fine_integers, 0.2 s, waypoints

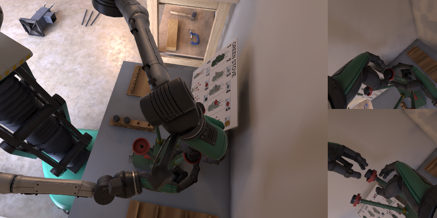R 606 145 340, 13 99 6, 97 -12 -20, 34, tips 15 22 124, 24 71 125, 6 72 125, -10 40 66, -21 39 60. L 620 141 418, -19 7 -98, -93 -33 16, 33, tips 15 -23 124, 23 -71 125, 6 -71 125, -10 -40 66, -21 -39 59. Base. Camera 633 -28 883, -26 42 -87, 84 55 2
60624,14475,34012,-13359,-9507,-11823,3441,1492,2204,12420,2361,7128,12536,618,7163,12531,-979,4016,6609,-2108,3869,5990,62039,14130,41827,24959,-17917,-3089,3317,1509,-2263,12409,2349,-7092,12540,640,-7070,12475,-957,-4022,6564,-2129,-3893,5929,0,0,0

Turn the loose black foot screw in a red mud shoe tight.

60714,14755,34072,-13361,-9509,-11822,3461,1532,2170,12431,2329,7158,12580,615,7156,12535,-985,4016,6558,-2080,3864,5994,61974,14068,41787,25308,-17344,-3069,3348,1535,-2211,12409,2334,-7156,12528,640,-7170,12475,-957,-4021,6568,-2110,-3896,5941,-4,-19,-4
